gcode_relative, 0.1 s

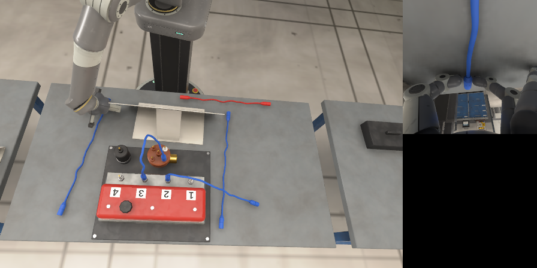R 412 -200 7, -47 -6 -88, -1 -100 7, 20, tips 0 -28 157, 30 125 157, 0 15 160, -30 125 157. Base. Camera 955 244 1055, -43 2 -90, -18 98 11

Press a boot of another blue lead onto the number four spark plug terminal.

G91 G1 X0.0 Y0.0 Z0.0 A0.0 B0.0 C0.0 S18.2
M100 (middle) 0.0 -2.0 0.0
